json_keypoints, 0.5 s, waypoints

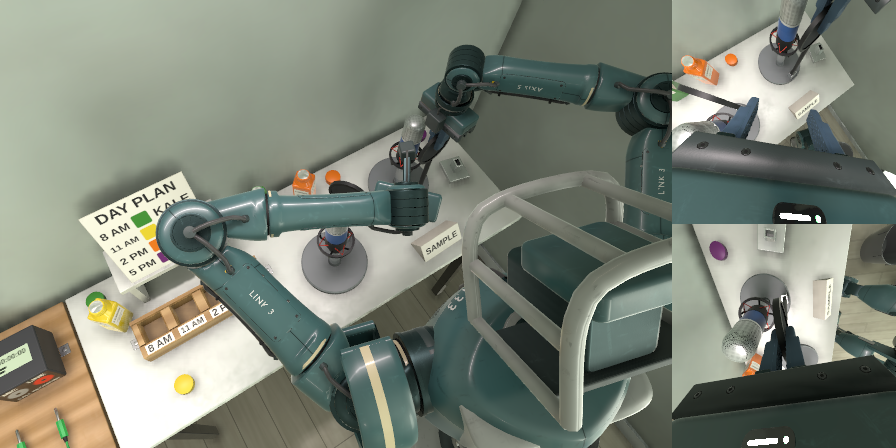R 490 -91 262, 0 1 -100, -92 -39 0, 7. L 363 31 293, 47 -31 -83, -52 -85 2, 68. Base. Camera 3 292 1040, 41 -14 -90, -28 -96 2
{"right": {"points": [489.3, -91.6, 382.1, 502.1, -85.4, 262.2, 477.1, -96.1, 262.0]}, "left": {"points": [306.6, 67.4, 392.7, 339.9, -7.0, 294.2, 385.6, 68.3, 292.2]}, "base": [0.0, 0.0, 0.000]}

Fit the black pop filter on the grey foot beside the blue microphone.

{"right": {"points": [489.0, -92.1, 374.5, 510.0, -82.6, 254.6, 469.3, -100.0, 254.3]}, "base": [-0.1, 0.0, 0.000]}
